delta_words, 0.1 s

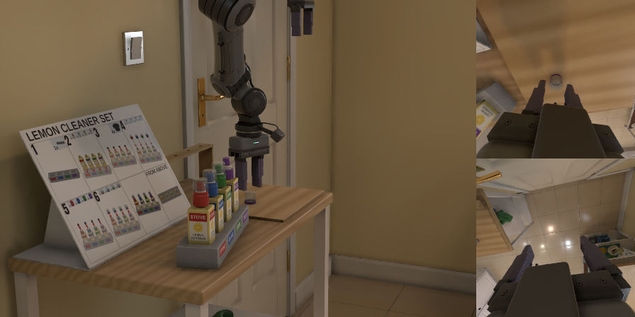R 203 96 2367, 0 100 0, 43 0 90, 94. L 22 446 1781, 0 100 0, 75 0 66, 40. Base. Camera 505, 0 21 98, 100 1 0

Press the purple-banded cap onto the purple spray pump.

R right 0 L right 1 down 22 away 1 tipaway 0 B500500500
